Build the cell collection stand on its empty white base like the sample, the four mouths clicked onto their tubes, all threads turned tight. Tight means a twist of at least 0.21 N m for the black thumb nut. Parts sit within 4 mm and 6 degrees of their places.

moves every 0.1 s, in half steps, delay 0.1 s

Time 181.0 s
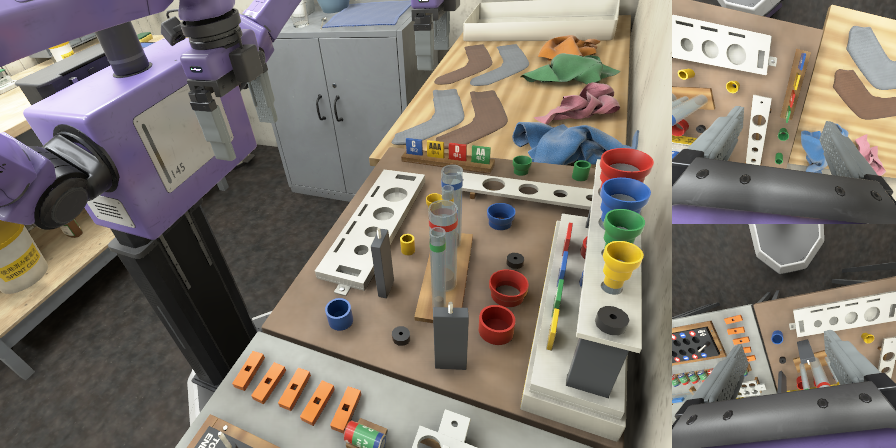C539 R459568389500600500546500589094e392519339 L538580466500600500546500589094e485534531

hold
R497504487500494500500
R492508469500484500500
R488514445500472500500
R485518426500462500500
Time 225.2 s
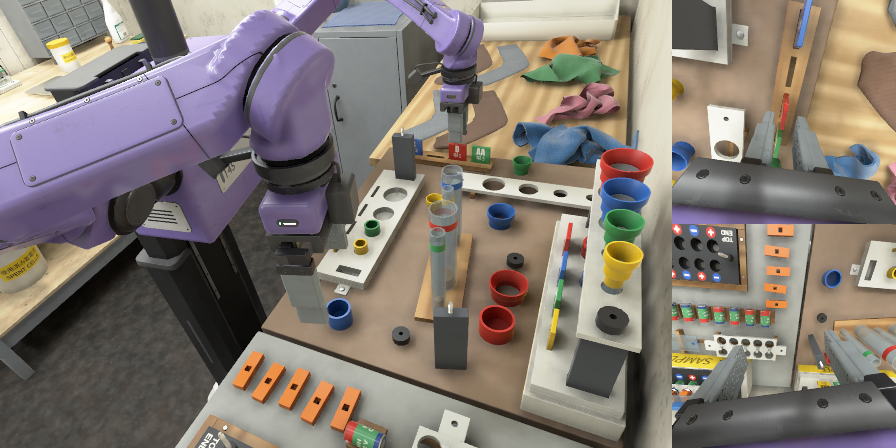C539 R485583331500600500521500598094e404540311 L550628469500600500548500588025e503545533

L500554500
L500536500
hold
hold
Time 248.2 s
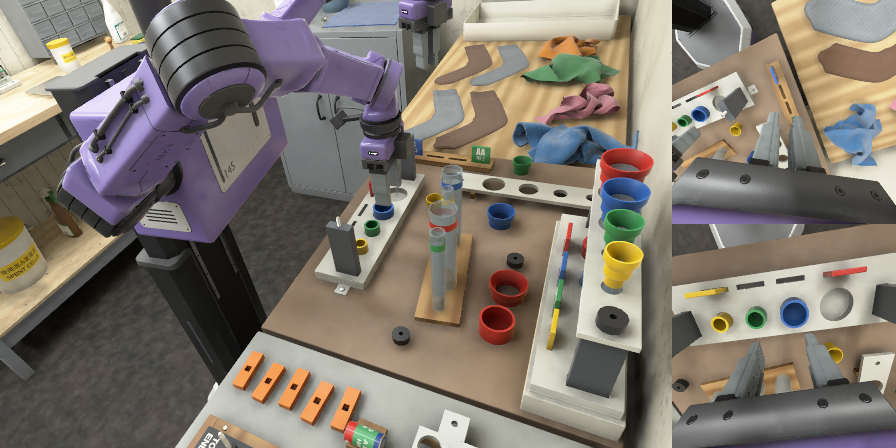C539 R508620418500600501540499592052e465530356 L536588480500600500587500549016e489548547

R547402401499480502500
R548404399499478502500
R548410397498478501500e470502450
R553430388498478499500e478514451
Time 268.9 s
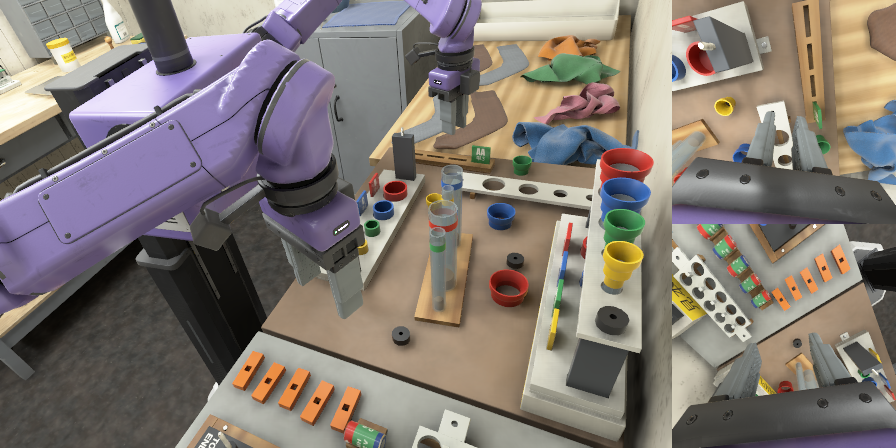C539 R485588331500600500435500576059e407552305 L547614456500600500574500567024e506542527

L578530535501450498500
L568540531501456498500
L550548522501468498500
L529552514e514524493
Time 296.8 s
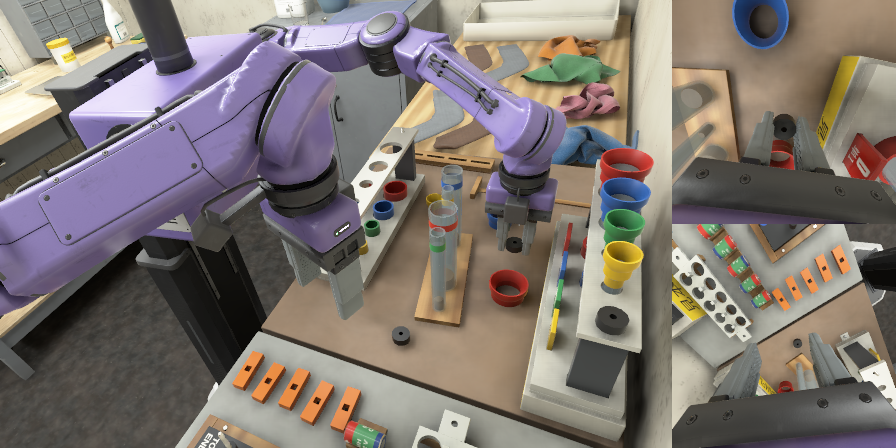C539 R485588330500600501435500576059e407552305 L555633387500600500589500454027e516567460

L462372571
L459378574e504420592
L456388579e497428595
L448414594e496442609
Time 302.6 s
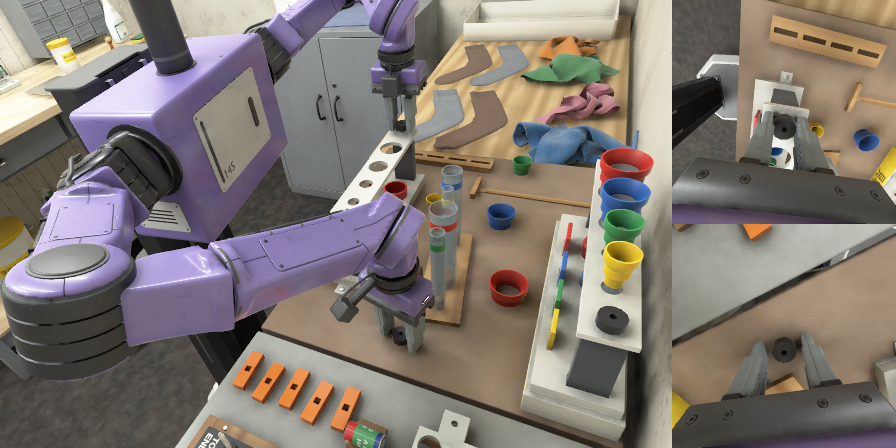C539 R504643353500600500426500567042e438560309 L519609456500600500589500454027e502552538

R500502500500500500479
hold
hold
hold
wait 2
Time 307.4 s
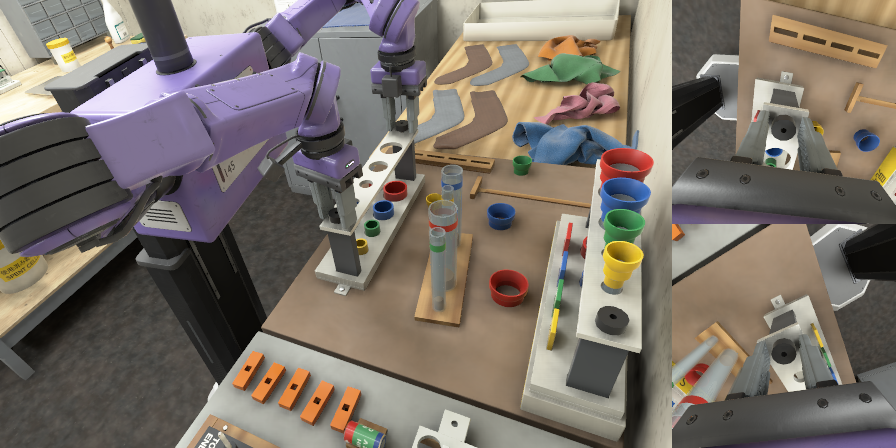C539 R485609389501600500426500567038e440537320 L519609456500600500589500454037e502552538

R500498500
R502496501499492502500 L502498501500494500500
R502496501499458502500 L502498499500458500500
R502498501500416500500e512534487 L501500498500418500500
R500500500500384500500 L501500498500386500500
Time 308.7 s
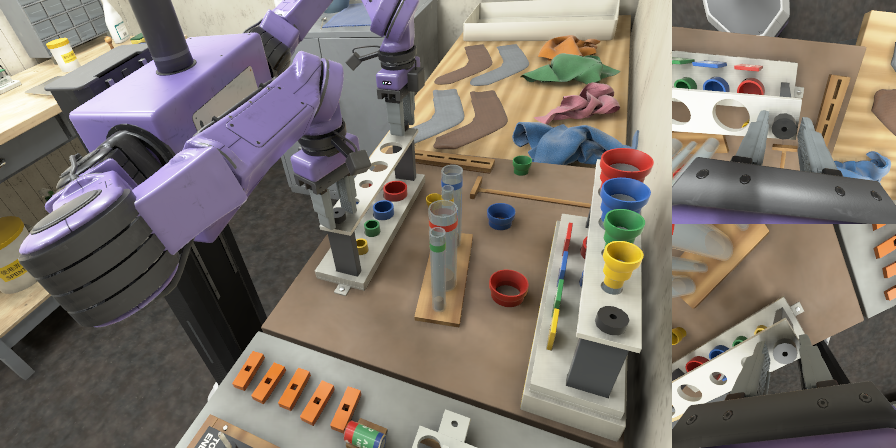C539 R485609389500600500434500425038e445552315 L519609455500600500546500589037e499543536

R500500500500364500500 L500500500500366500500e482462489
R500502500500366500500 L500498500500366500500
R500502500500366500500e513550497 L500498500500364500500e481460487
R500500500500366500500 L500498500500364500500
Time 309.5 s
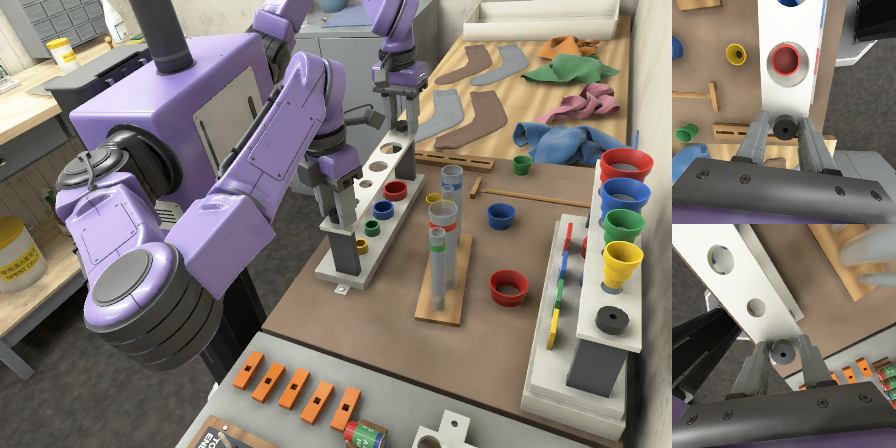C539 R485609389500600500572500431038e450568314 L519609455500600500414500550037e492528531

R498500499500366500500e511552507
R500500500500366500500
R502500501500372500500
R501500502500406500500
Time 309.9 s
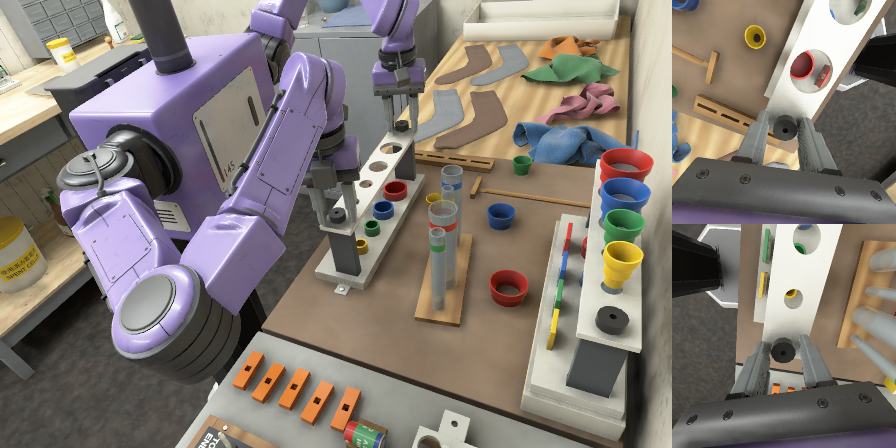C539 R485609389500600500600500499038e451576315 L519609455500600500402500521037e489524528

L500500500501500498500
R500500500
hold
L498498499500500500500
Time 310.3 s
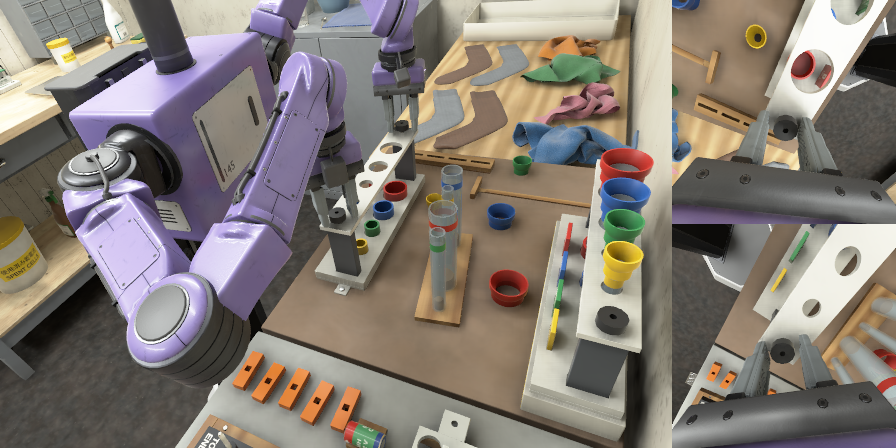C539 R485609389500600500595500531038e452580316 L519609455500600500402501521037e489523528

hold
hold
R500500500500500500484 L499500502500500500485
hold
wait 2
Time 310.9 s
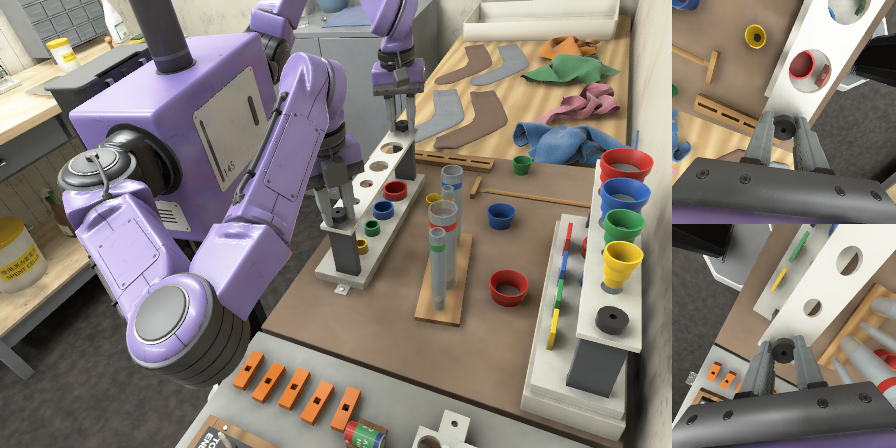C539 R485609389500600500595500531027e452580316 L519609455500600500402500521027e489523528

R500500500500524500500e500496500 L500500500500524500495e510516509
R498500499500566500500 L500500500500566500500
R498500499500608500500 L500500500500606500500e528548526
R500500500500630500500 L500500500500632500500
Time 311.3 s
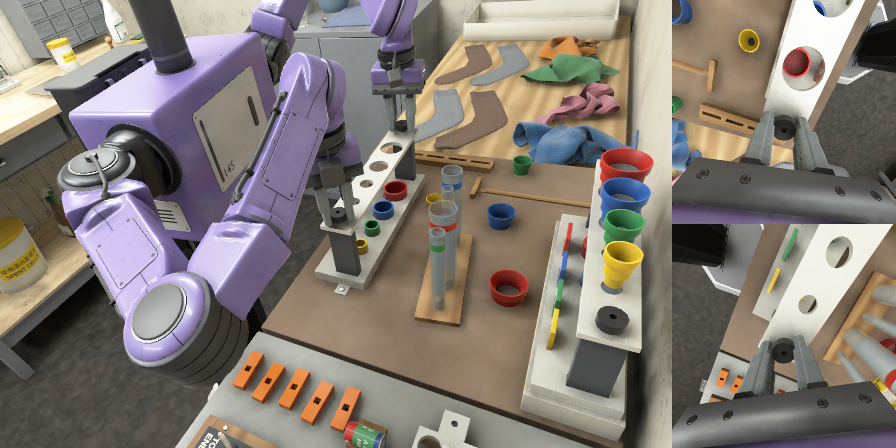C539 R485609389500600500599500512027e452579316 L519609455500600500408501539027e490525529

R500500500500640500500e488450491 L500500500500640500500e530558527
R500500500502642501500 L500500500500642500500
R500500500502642501500 L502500501500642500500e526554519
R500500500502642501500 L502500501502642501500
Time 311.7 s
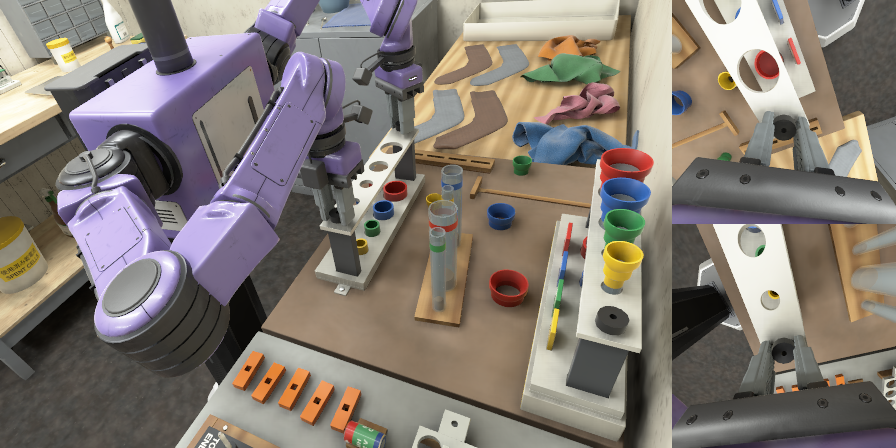C539 R485609389500600500579500439027e450570315 L519609455500600499462501593027e495534534

R499500502500642500500e488452499 L502500501502642501500e522544512
R501500502500642500500 L500500500500642500500
R501500502500642500500 L500500500500642500500
R502500501501642498500e485454502 L500500500500642500500e517536507
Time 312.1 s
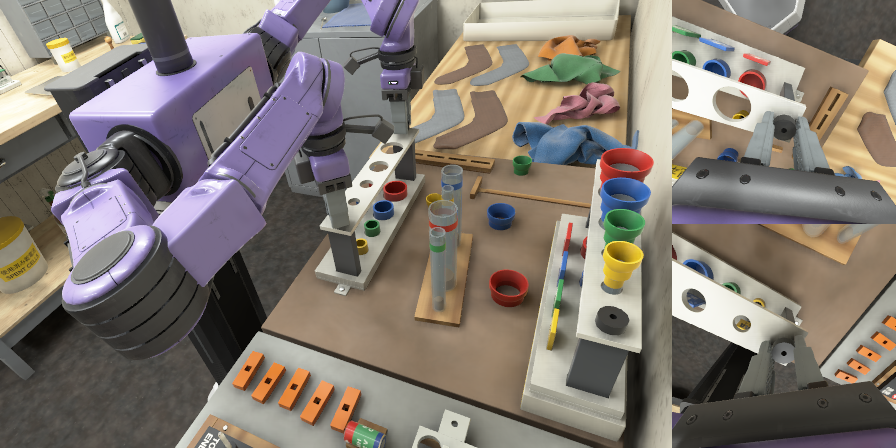C539 R485609389499600500512500401027e448562314 L519609455500600500540500592027e498541536

R500500500501642498500 L500500500500642500500
R500500500502642499500 L500500500500642500500
R502500501502642499500e484456506 L500500500500642500500e514532504
R502500501501642498500 L500500500500642500500
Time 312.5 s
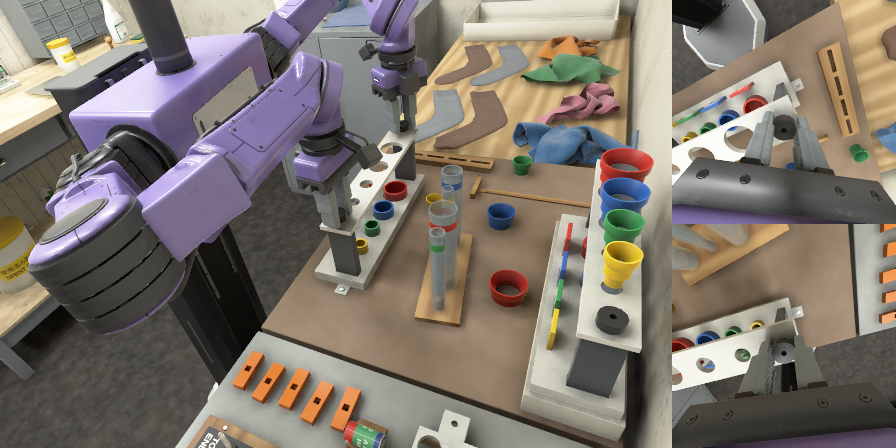C539 R485609389500600500437500422027e446554315 L519609455499600500594501535026e500546537

R502500501501642498500e487456511 L502500501500642500500
R502500501501644498500 L502500501500644500500
R502500501501644498500e484454514 L502500501501644498500
R502500501501642498500 L502500501501642498500
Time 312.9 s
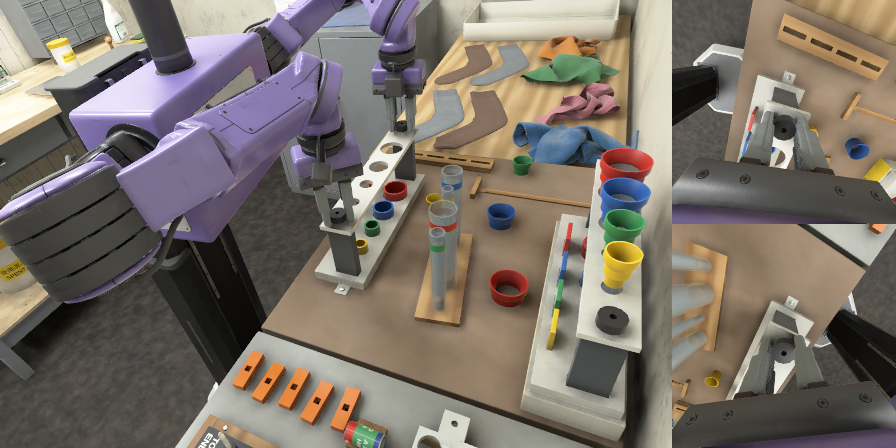C539 R485609389500600500400500491027e443546316 L519609456499600500590501457026e502551538

R502500501501642498500e485452519 L502500501501642498500
R502500501500642500500 L502500501500642500500e507526504
R501500498500642500500 L500500500500644500500
R501500498500642500500e480446528 L501500498500644500500
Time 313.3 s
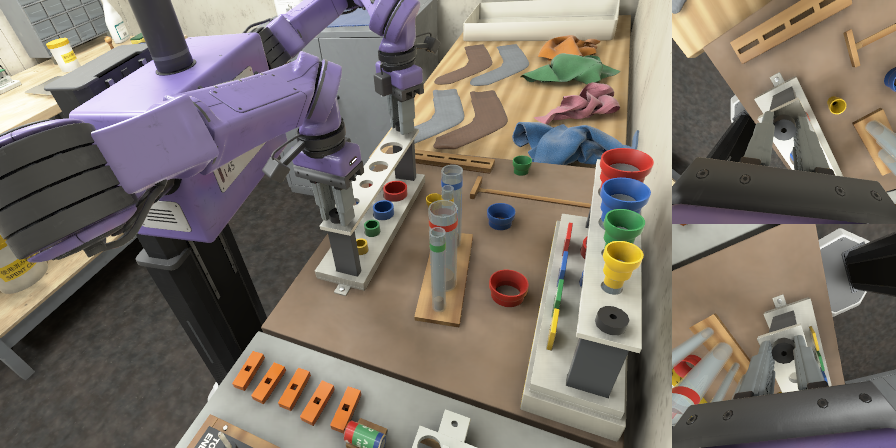C539 R485609389500600500424500565027e441538320 L519609456500600501533501405026e503555538

R501500498500642500500 L501500498498642499500
R500500500500642500500e480446536 L500500500500642500500e506528502
R500500500500642500500 L500500500500642500500
R500500500500642500500e478446544 L500500500500642500500
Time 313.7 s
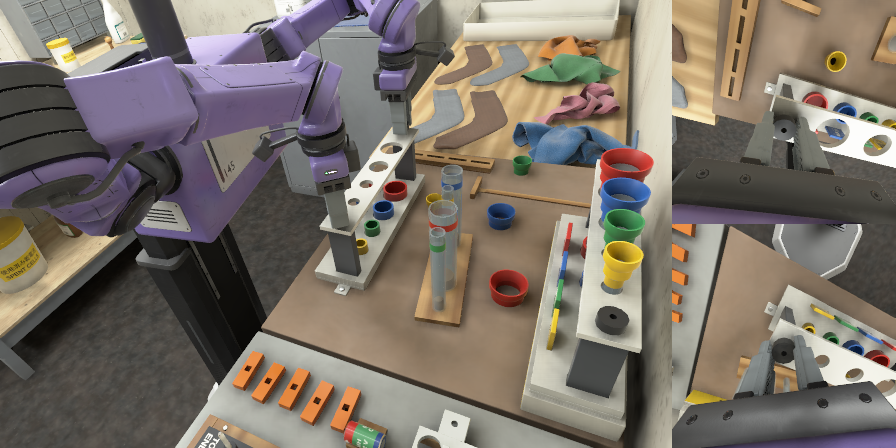C539 R485609389500600500494500600027e438529325 L519609456500600501455501411026e505559538

R500500500500642500500 L500498500500642500500
R500500500500644500500e478444552 L500498500500642500500
R500500500500644500500 L500498500500644500500
R500500500500642500500e475448562 L500500500500644500500e504526499
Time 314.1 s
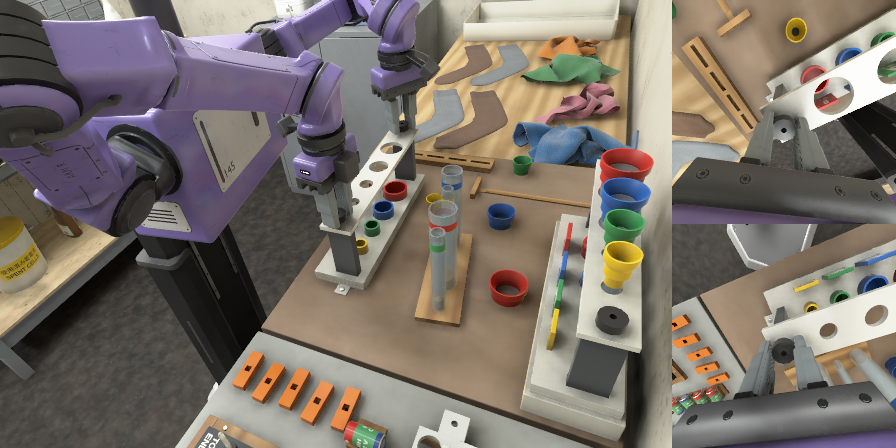C539 R485609389499600500568501573027e434519333 L519609455500600500405500470026e505563538

R500500500500628500500 L502500501500628500500
R500500500500602500500e480466551 L502500501500602500500
R500500500500578500500 L500498500500578500500e504524499
R500500500500562500500 L501498498500564500500e512552493
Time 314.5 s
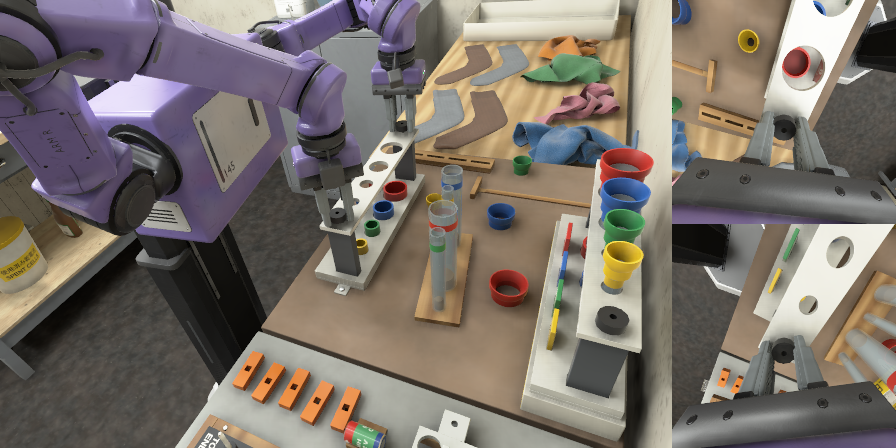C539 R485609389499600500599501514027e430511342 L519609456500600500407500538026e506566538

R500500500500556500500e493488519 L501500498500558500500e515582481
R500500500500546500511e493484527 L500500500500548500510e514586479
R502500501500530500500 L502500501
hold
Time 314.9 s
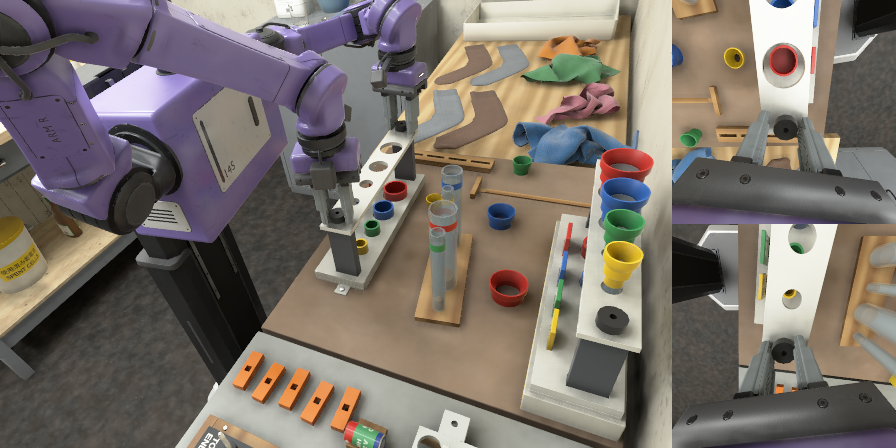C539 R485609389499600500599501483027e428509347 L519609455500600500424500565036e508576536

L500500500
hold
hold
R498500499500480500500 L500500500500480500500
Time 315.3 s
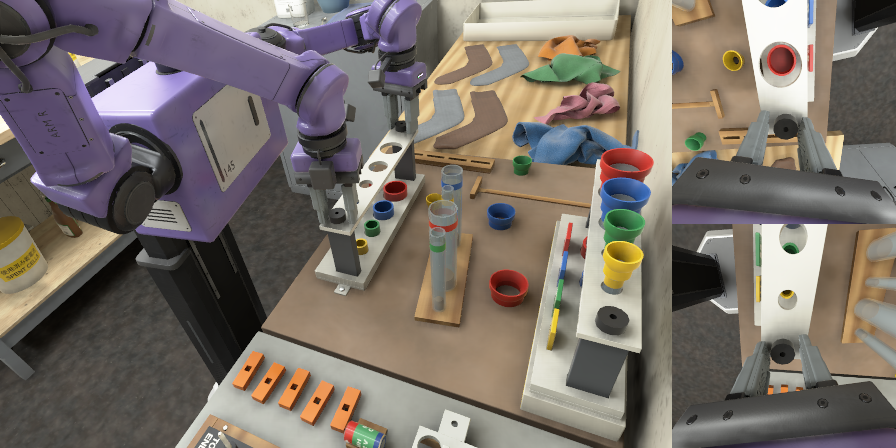C539 R485609389499600500598501479038e428508349 L519609455500600500426500567036e508580535

R498500499500438500500e510522461 L500500500500438500500
R498500499500398500500 L500500500500398500500
R500502500500370500500e524548426 L500500500500372500500e496474507
R501500498501362498500 L501500498500362500500
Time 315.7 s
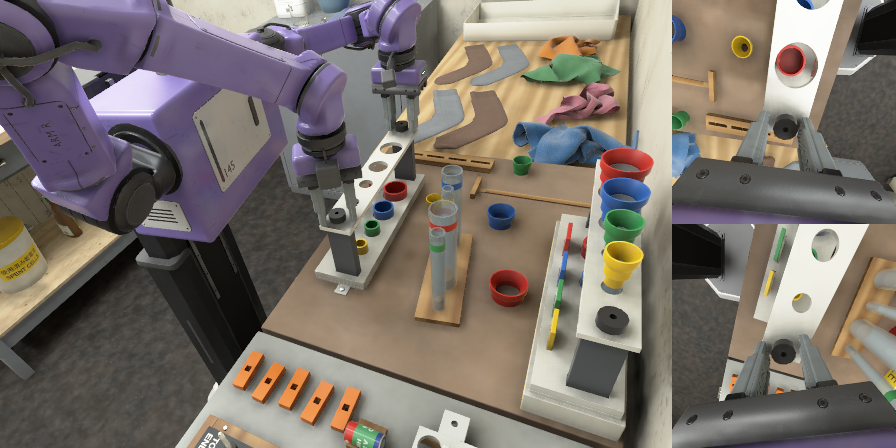C539 R485609389499600500599501515038e429510344 L519609456500600500407500537036e508578535

R500500500500360500500e527558429 L500500500500358500500
R500500500500358500500 L500500500500356500500
R500500500500358500500e529560439 L499498502501356498500e497474505
R502500499500358500500 L500498500500358500500
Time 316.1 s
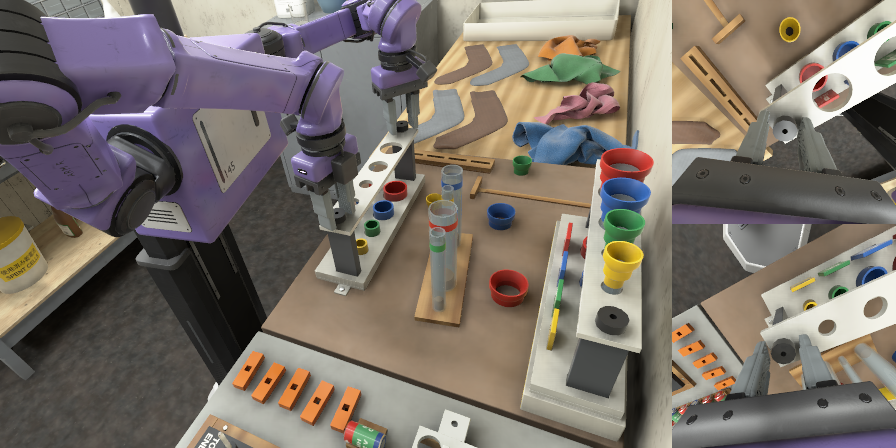C539 R485609389500600500559501581038e434519333 L519609455500600500408500460036e508573536

R502500499500358500500e524560450 L500500500500358500500
R500500500500358500500 L500500500500358500500
R500500500500358500500e521560460 L500500500500358500500
R500500500500358500500 L500500500500358500500
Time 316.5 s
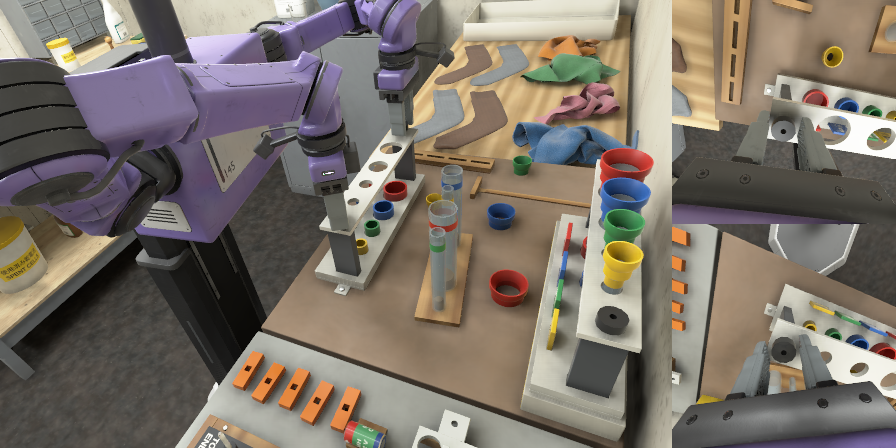C539 R485609389500600500483500599038e438528325 L519609455500600500465500406036e507569537

R500500500500358500500e521558468 L500500500500358500500e495478503
R500500500500358500500 L500500500500358500500
R500500500500358500500 L499500502500358500500
R500502500500358500500e516554479 L498500499500358500500e496480501
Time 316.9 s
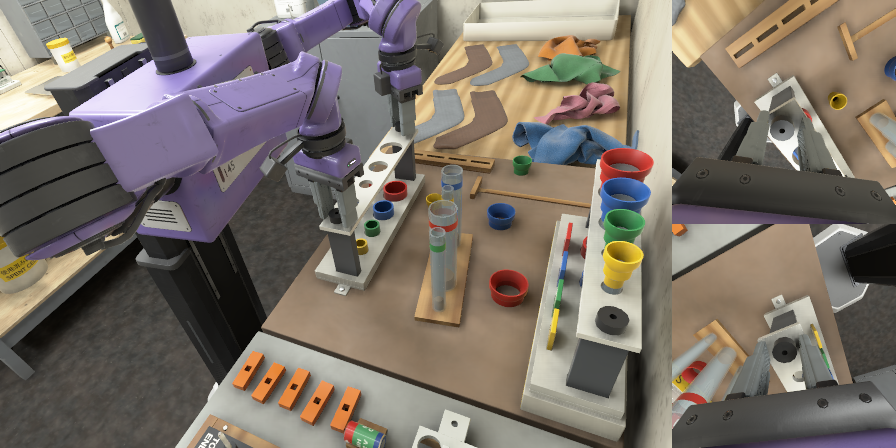C539 R485609389500600500417500556038e441537320 L519609455500600500543500409036e506565538

R500502500500358500500 L498498499500358500500
R500500500500358500500e517556484 L498498499500358500500
R500500500500358500500 L500498500500356500500
R500500500500358500500 L500500500500356500500e496482501
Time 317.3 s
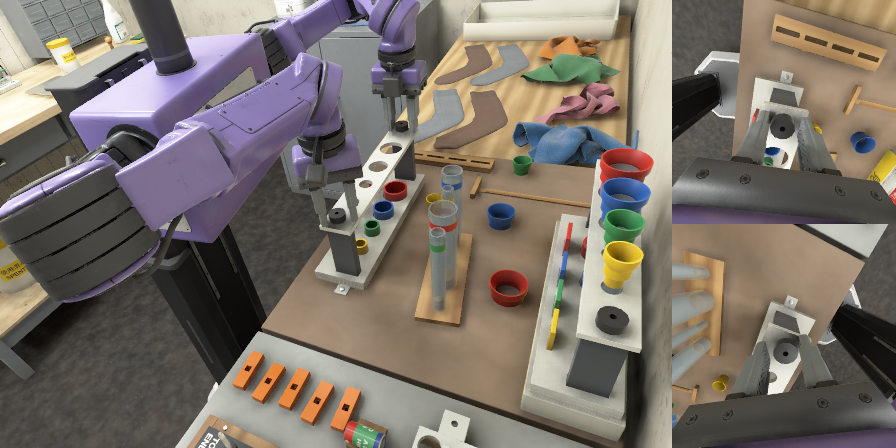C539 R485609389500600500402500480038e443546317 L519609455500600500595500467036e505561538

R500500500500358500500e515550490 L500500500500358500500
R500500500500358500500 L500500500500358500500
R500500500500358500500e514552493 L500500500500358500500
R500500500500360500500 L500500500500358500500
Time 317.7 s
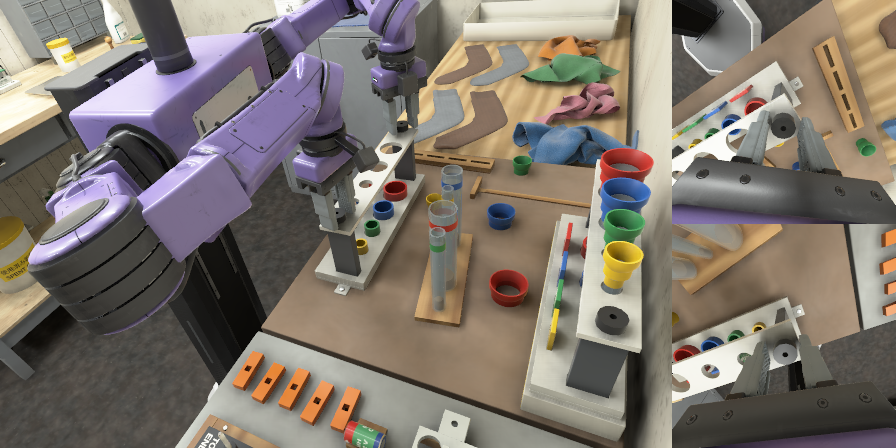C539 R485609389500600500446500416038e446554315 L519609455500600500589500545036e504558538

R498500499500358500500 L500500500500358500500
R498500499500358500500e513552497 L500500500500358500500e492474498
R500500500500358500500 L500500500500358500500
R500500500500358500500 L500500500500358500500e492476500
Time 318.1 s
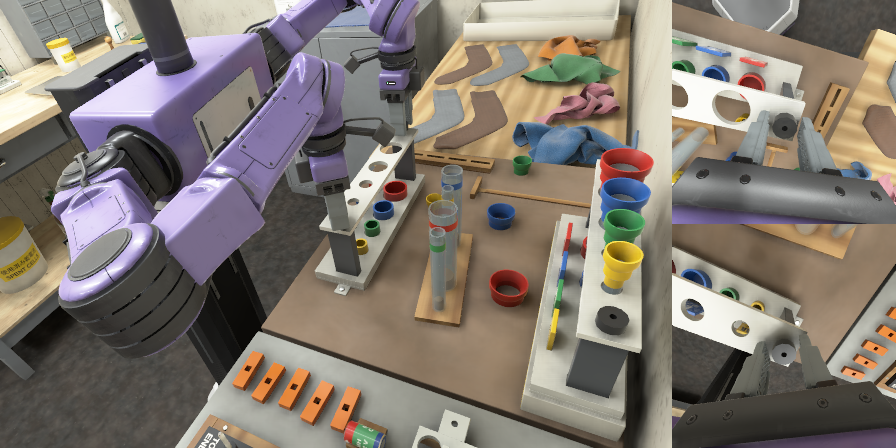C539 R485609389500600500523500403038e448561314 L519609455500600500530500596036e503554538

R500500500500358500500 L500500500500356500500
R500502500500358500500e513554506 L500498500500356500500e492478500
R500502500500358500500 L500498500500358500500
R500502500500368500500 L500498500500368500500
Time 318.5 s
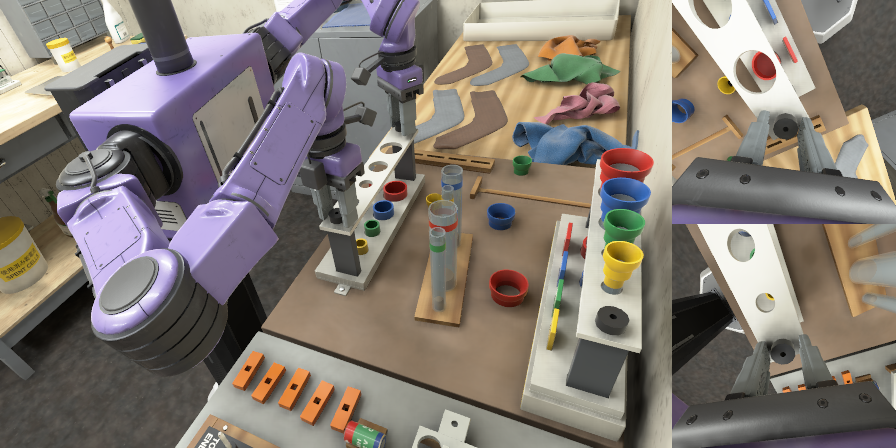C539 R485609389500600500586500449038e450570314 L519609455500600500452500588036e502549537

R500500500500388500500e510544509 L498500499500388500500e478444490
R500500500500408500500 L496500499500408500500e458400472
R500500500500420500500 L496500499500422500500e435362449
R498500499500438500500 L501498502501438498500e432368446
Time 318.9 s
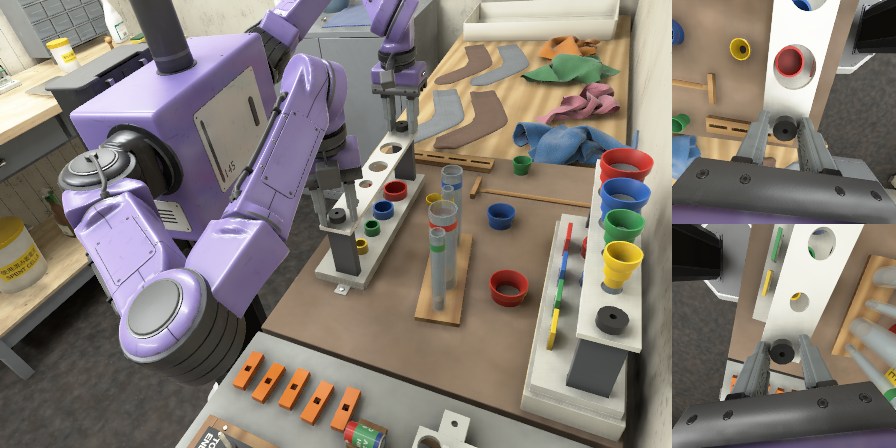C539 R485609389500600500600500509038e452577316 L519609455499600500410499543036e499541536

R498500499500462500500 L505498503501460498500
hold
L503500503
hold
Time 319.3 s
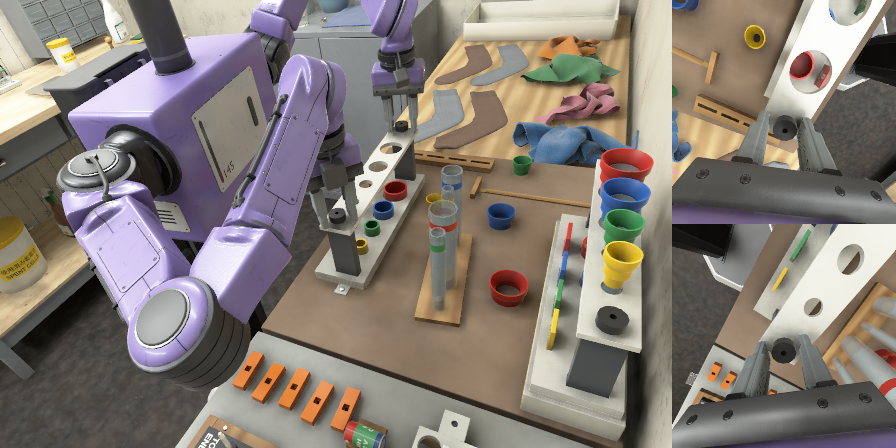C539 R485609389500600500595500531038e452581316 L519609455500600500402500521036e490525529

hold
hold
hold
L498500499
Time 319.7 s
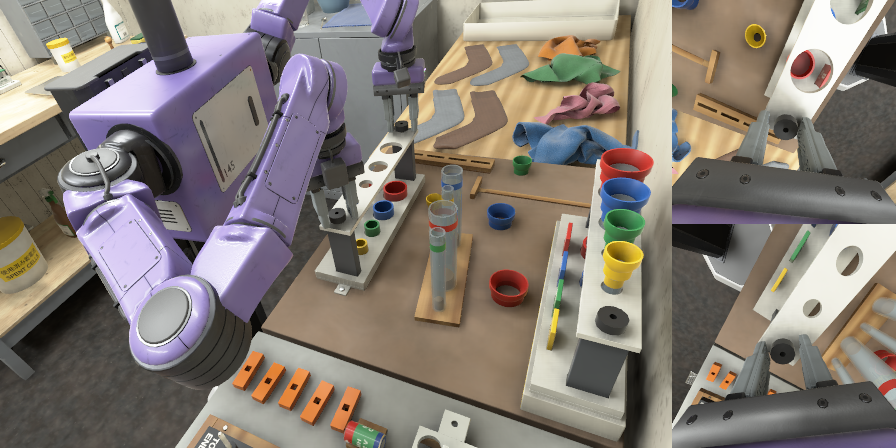C539 R485609389500600500595500531038e452581317 L519609455500600500402500521036e490525528

hold
hold
hold
R500500500500500500484 L498498499500500500485
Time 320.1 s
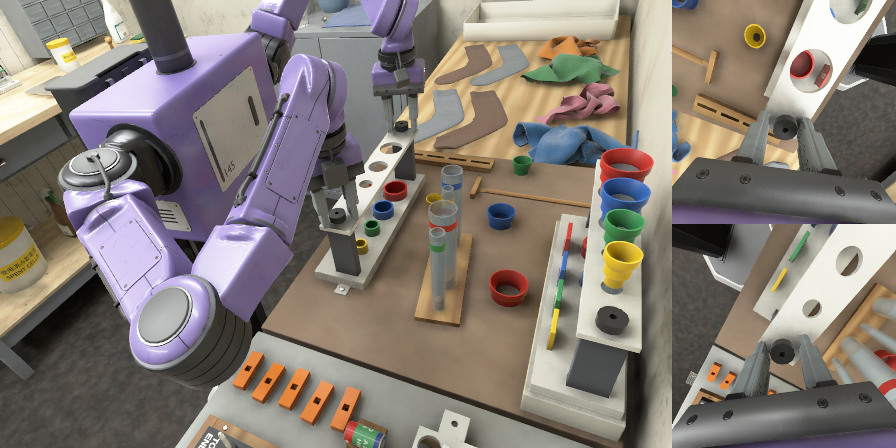C539 R485609389500600500595500531038e452581317 L519609455500600500402500521036e490525528

hold
R500500500
hold
R500500500500508500500 L500500500500506500500
R500500500500544500500 L500500500500544500500
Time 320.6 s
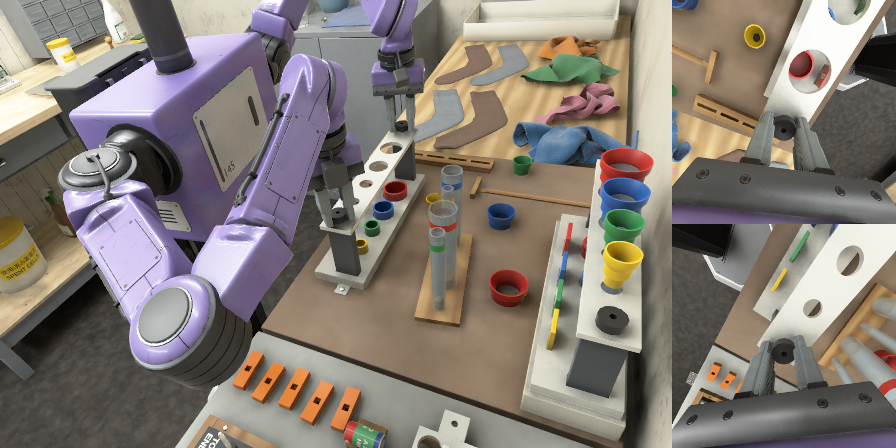C539 R485609389500600500595500531027e452581317 L519609455500600500402500521026e490524529

R500500500500588500500 L500500500500588500500e520534520
R500500500500622500500 L500500500500622500500
R500500500500636500500e488450491 L500500500499636502500e530556529
R500500500500640500500 L500500500499640502500
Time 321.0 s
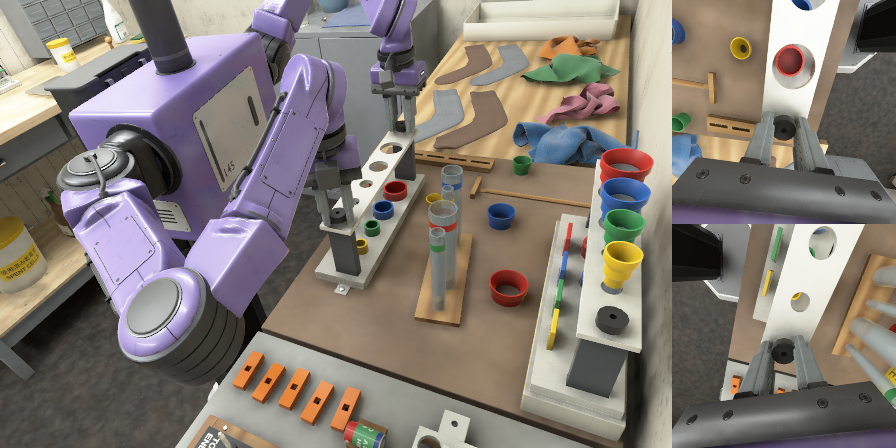C539 R485609389500600500600500494027e452576316 L519609455500600500417500556026e492528531

R500500500500642500500e488452493 L500500500500642500500e527556522
R500498500502642501500 L500500500500642500500
R500498500502642499500e485454496 L500500500500642500500
R500498500501642498500 L502500501500642500500
